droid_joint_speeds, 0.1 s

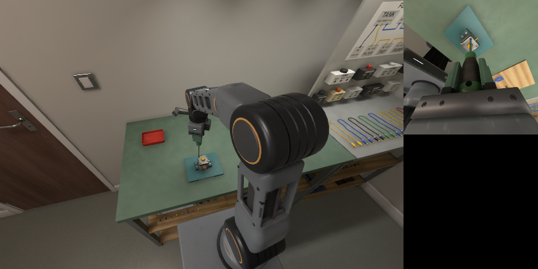R joints -7 8 112 0 60 -53, 446 44 233, 0 0 -100, 86 -50 0, 31. Torso joints 567. Base. Head -15 47. Camera 16 146 715, 66 -18 -73, -26 -97 0

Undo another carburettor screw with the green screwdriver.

[-0.01, -0.01, 0.01, -0.02, -0.03, -2.22, 0.75, 0.000, 0.000, 0.000, 0.00, 0.00, 0.00]
